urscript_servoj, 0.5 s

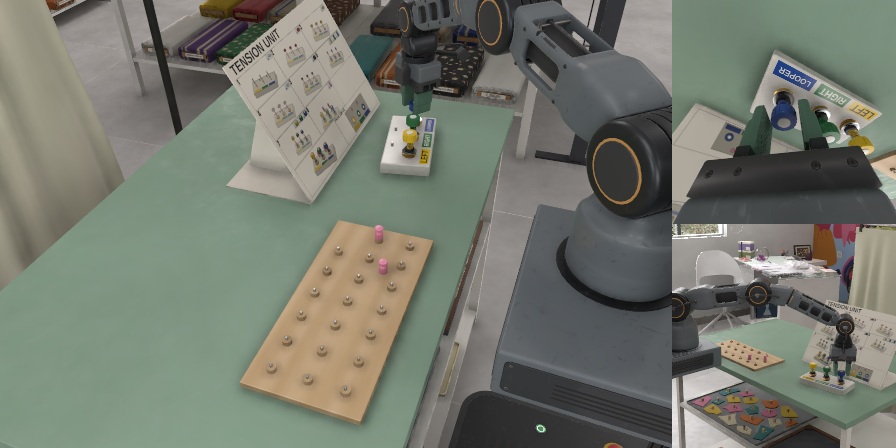R joints 48 72 42 0 66 82, 483 -466 80, 0 0 -100, -77 64 0, 35. Torso joints 496. Base. Camera 153 664 701, 33 -70 -63, -92 -40 -4
servoj([0.8332, 1.2549, 0.7413, -0.0018, 1.1466, 1.4346])
rq_move(160)
set_torso([0.496])
set_base([0.000, 0.000, 0.0000])

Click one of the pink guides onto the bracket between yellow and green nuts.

servoj([0.7604, 0.9308, 1.2458, 0.0030, 0.9650, 0.9573])
rq_move(188)
set_base([0.000, 0.000, 0.0002])
